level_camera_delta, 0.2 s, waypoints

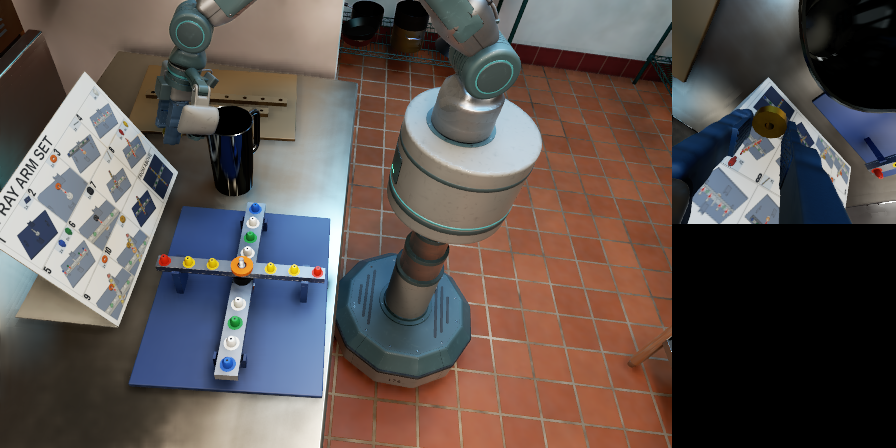R -283 722 823, -27 95 -15, 49 0 -87, 39. Base. Camera 1777, 7 76 64, 100 -10 0

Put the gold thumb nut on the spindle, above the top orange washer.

R524496453499501499485 B500500500
